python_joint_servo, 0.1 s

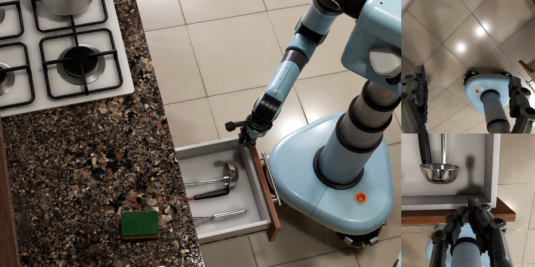R joints -17 7 112 -1 -86 -133, 285 -304 148, 10 -13 -99, -69 -72 3, 2. L joints 53 0 65 0 -115 0, 615 241 401, 0 0 -100, 0 -100 0, 104. Torso joints 402. Camera 1255 -41 2103, -42 -18 -89, -51 86 6
right.servo_j([-0.297, 0.130, 1.949, -0.014, -1.500, -2.324])
right.gripper.move(0.002)
left.servo_j([0.917, 0.000, 1.139, 0.001, -2.003, 0.001])
left.gripper.move(0.104)
torso.move(0.402)

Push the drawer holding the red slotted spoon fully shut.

right.servo_j([-0.460, 0.026, 2.033, -0.134, -1.390, -2.327])
right.gripper.move(0.000)
left.servo_j([0.916, 0.000, 1.140, 0.001, -2.002, 0.001])
